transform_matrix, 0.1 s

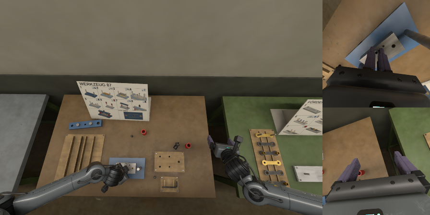R 311 -301 235, 62 -10 -78, -15 -99 0, 94. L 148 219 63, 0 0 -100, 79 61 0, 12. Base. Head 0 69. Camera 216 0 951, 36 0 -93, 0 -100 0
right matrix: 0.769 -0.150 0.622 0.311 -0.114 -0.989 -0.098 -0.301 0.629 0.004 -0.777 0.235; gripper: 0.094
left matrix: -0.607 0.795 0.003 0.148 0.795 0.607 0.001 0.219 -0.001 0.003 -1.000 0.063; gripper: 0.012
base: 0.000 0.000 0.000
head: -0.001 1.202

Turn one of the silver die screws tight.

right matrix: 0.769 -0.150 0.622 0.311 -0.114 -0.989 -0.098 -0.302 0.629 0.004 -0.777 0.236
left matrix: -0.196 0.981 0.003 0.148 0.981 0.196 0.000 0.219 -0.001 0.003 -1.000 0.063; gripper: 0.000
